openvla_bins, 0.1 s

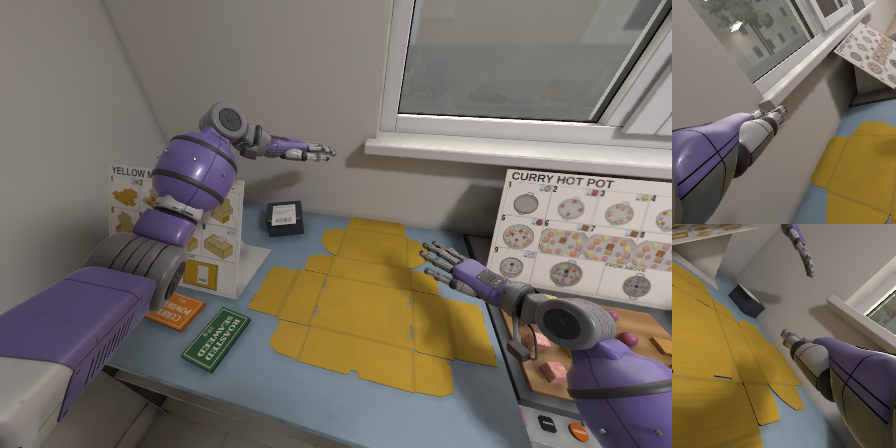R 266 150 535, -9 42 90, -52 -79 32, 29, tips 55 104 74, 26 141 100, 4 153 102, -18 145 98. L -81 -120 593, 26 64 72, -76 59 -26, 30, tips 55 -103 75, 27 -143 97, 5 -153 102, -18 -145 98. Base. Camera 1282, 0 -80 -60

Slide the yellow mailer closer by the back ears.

129 132 127 121 127 132 75 128 128 128 128 128 128 128 128 128 128 128 128 128 128 128 128 128 128 80 128 128 128 128 128 128 128 128 128 128 128 128 128 128 128
